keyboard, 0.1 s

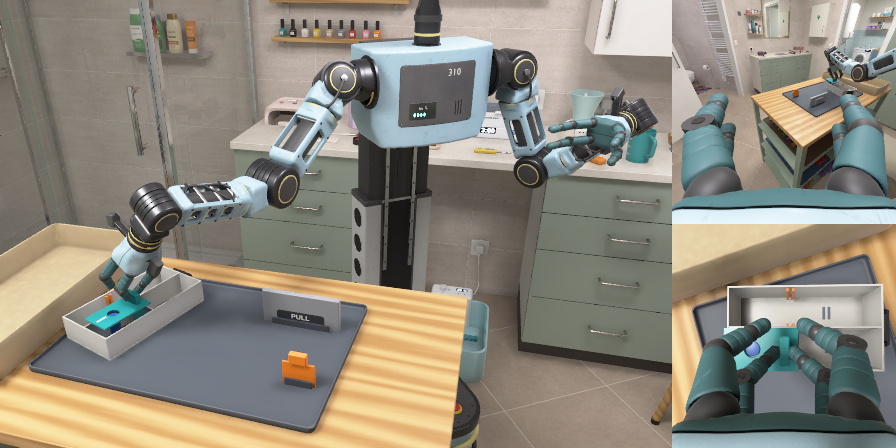R -410 580 944, -46 85 27, 54 3 84, 26, tips 19 -21 131, 19 21 131, -19 12 133, -19 -11 133. L 498 366 1122, -78 7 -63, -63 0 78, 112, tips 19 66 131, 19 -66 131, -19 -66 131, -19 66 131. Base. Camera 687, 0 43 90, 100 1 0

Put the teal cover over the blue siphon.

R> f3
